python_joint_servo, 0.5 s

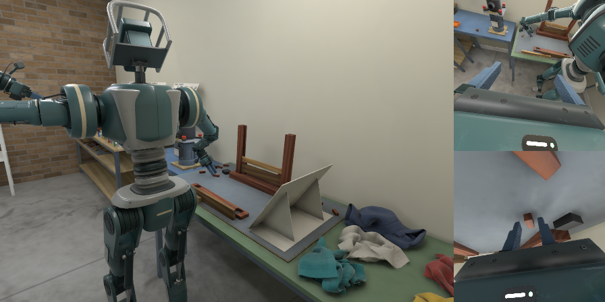R joints 35 51 -54 44 -129 90 143, 316 -601 36, -53 -29 -80, 48 -87 0, 34. L joints 96 83 -75 106 150 -83 -61, 362 258 528, -3 -86 -51, -100 4 -1, 110. Torso joints 481. Base. Camera -887 383 620, 71 -65 -26, -67 -74 3
right.servo_j([0.611, 0.894, -0.934, 0.770, -2.260, 1.567, 2.504])
right.gripper.move(0.034)
left.servo_j([1.682, 1.448, -1.303, 1.851, 2.621, -1.447, -1.068])
left.gripper.move(0.110)
torso.move(0.481)
base.move(0.000, 0.000, 0.000)

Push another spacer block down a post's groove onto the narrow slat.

right.servo_j([0.603, 0.881, -0.937, 0.740, -2.262, 1.540, 2.496])
right.gripper.move(0.000)
